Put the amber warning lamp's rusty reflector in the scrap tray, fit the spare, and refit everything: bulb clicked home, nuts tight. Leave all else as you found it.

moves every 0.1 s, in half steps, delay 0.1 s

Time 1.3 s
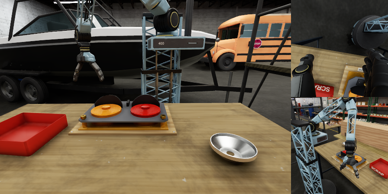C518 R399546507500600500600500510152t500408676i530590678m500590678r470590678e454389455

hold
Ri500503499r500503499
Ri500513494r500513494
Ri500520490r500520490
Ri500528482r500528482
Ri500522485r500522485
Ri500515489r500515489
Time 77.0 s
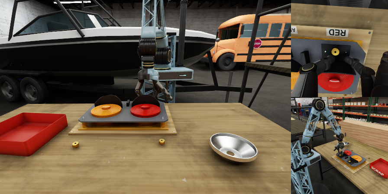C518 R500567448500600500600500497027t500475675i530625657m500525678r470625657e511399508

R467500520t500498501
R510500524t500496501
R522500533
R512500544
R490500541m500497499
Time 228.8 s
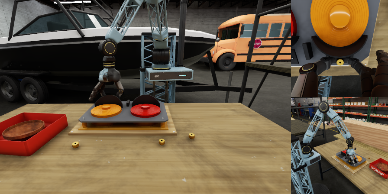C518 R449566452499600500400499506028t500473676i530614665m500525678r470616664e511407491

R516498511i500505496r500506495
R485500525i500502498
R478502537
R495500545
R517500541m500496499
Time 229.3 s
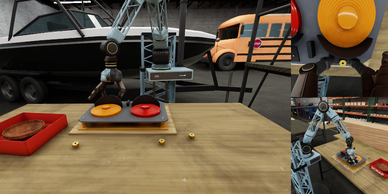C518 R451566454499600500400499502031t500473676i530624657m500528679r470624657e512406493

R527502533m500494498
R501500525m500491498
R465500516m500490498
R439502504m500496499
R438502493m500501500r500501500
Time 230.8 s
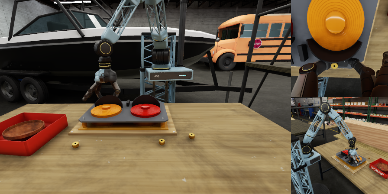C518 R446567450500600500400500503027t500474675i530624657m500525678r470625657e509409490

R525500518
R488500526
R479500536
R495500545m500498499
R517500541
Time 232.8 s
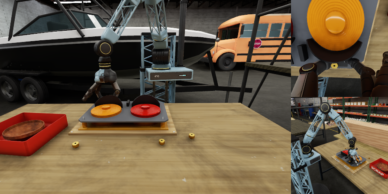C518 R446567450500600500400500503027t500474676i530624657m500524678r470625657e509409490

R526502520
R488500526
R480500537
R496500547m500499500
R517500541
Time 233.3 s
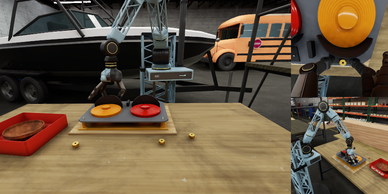C518 R451566454499600500400499502031t500473676i530624657m500528678r470625657e512406494

R527502533m500494499
R500502523m500492499
R464500514m500491498
R438500502m500496499
R438500493m500501500
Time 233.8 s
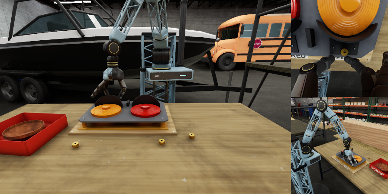C518 R451566462500600500400500503027t500473676i530624657m500524678r470625657e510404497

R475500482
R512500474
R519500461
R504502453
R481502457t500505499
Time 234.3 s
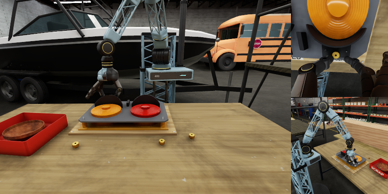C518 R446566458500600500400500502032t500469677i530624657m500525678r470625657e508406494

R473500467t500506499
R498502478t500508498
R531502486t500508498
R535498493t500504499
Rt500499500
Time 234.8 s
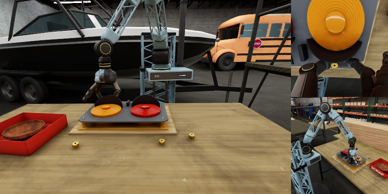C518 R446567450500600500400500503027t500474675i530624657m500525678r470625657e509409490

hold
hold
R531500505
R548500511
R526500520
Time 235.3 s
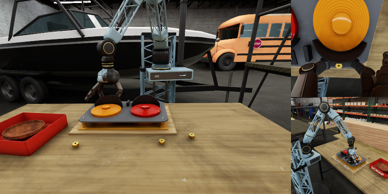C518 R450566450500600500400500503028t500474675i530624657m500525678r470625657e511408491

R488500526
R479502536
R495500545
R519500543m500496499
R528502535m500494499
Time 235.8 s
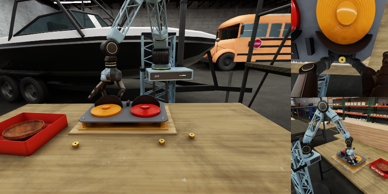C518 R451566456499600500400499503033t500473675i530624657m500530679r470625657e511405495

R502502522m500491498
R469500507m500490498
R465500481m500495499
R482500462500494500500m500501500
R498500469500464500500
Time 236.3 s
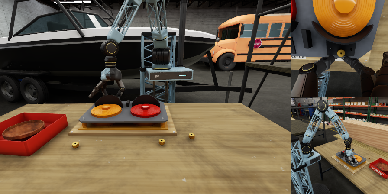C518 R449566460500600500400500503026t500473675i530624657m500523677r470625657e510405496

R500500488500436500500
R496498500500450500500
hold
R502500499
hold
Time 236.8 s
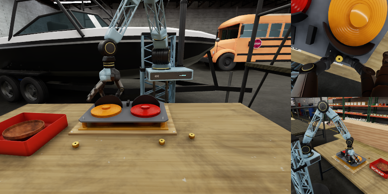C518 R449566456500600500405500470028t500473675i530624657m500525678r470625657e506405496

Rt500501500m500499500
R500504500500502500500t500504500m500496500
R500506500500504500500
R500506500500504500500m500496500
R501502502500504500500t500501500m500496500
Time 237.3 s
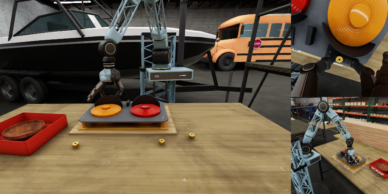C518 R449567456500600500404500472023t500476675i530624657m500522678r470625657e506406496

R501500502500506500500t500501500m500497499
R500500500500508500500t500508497i500495504m500487495r500497503
R500502500500518500500t500514495i500493506m500478491r500493506
R500500500500532500500t500516494i500493506m500475489r500492506
R501500502500538500500i500492506r500492506
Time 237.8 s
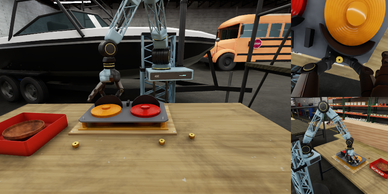C518 R449567456500600500402500480018t500478675i530621660m500519677r470622659e507406495

R501500502500538500500t500515494i500492506r500492506
R500500500500538500500i500492506r500492505
R500500500500540500500i500492505m500476490r500492505
R501500502500540500500i500492505r500492505
R501500502500540500500i500492505r500492505
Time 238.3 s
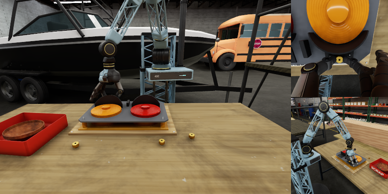C518 R449567456500600500401500516017t500479675i530610668m500519677r470609668e510407492

R501500502500540500500i500492505r500492505
R501500502500538500500i500492504r500492504
R501500502500538500500
R501500502500538500500r500495502
R501500502500524500500i500497501r500496502
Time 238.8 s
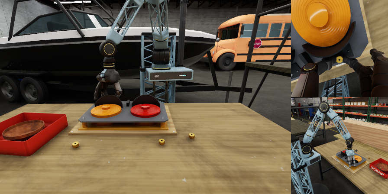C518 R449567456500600500413500549017t500479675i530598675m500519677r470598675e514408489

hold
R501500502500502500500
hold
Rt500511496m500482493
R501500502500498500500t500504499m500494498
Rt500499500m500501500
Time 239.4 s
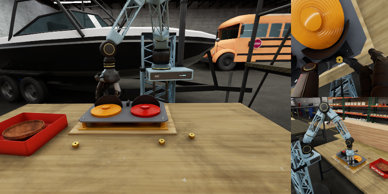C518 R449567456499600500419500558017t500479675i530595676m500519677r470594677e515409488

R501500502502496499500
R500500500502496499500t500499500
R499500498500496500500t500499500m500500499
R500498500498496501500t500497500m500502500
R500488500500496500500t500497500m500503500
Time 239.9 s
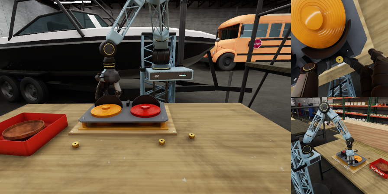C518 R449567456500600501417500556021t500477675i530595676m500521677r470594677e515409488

R500474500
R500458500i500512494m500503500r500513493
R501444497500498500500t500498500i500520489r500517491
R496434477500486500500i500520488m500502501r500521487
R489434455500472500500t500498501i500516489r500516489
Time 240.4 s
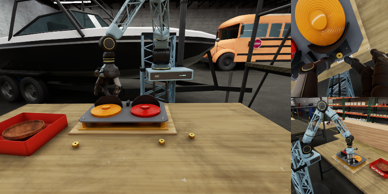C518 R449559456500600500416500554027t500474675i530605671m500525677r470604672e518405494

R482456427500456500500i500512491r500514490
R478482406502444499500r500509493e484526461
R476504393502438499500i500505496r500506495e474538445
R477514392500436500500i500502498e467540445
R476520398498438501500
